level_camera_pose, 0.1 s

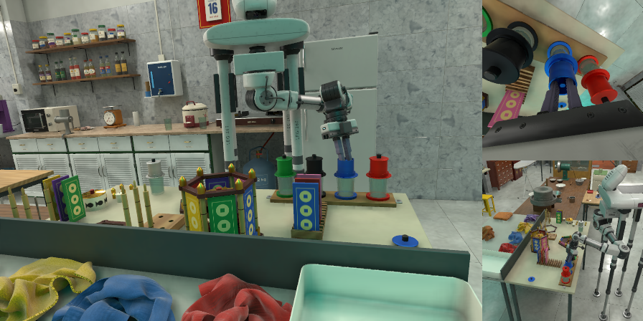R 321 269 1036, 11 95 -28, 93 -1 35, 16. Base. Camera 416, -2 24 97, 100 8 0
R580567509511595472593499535016 B500500500

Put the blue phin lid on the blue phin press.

R580566509511595472593499536026
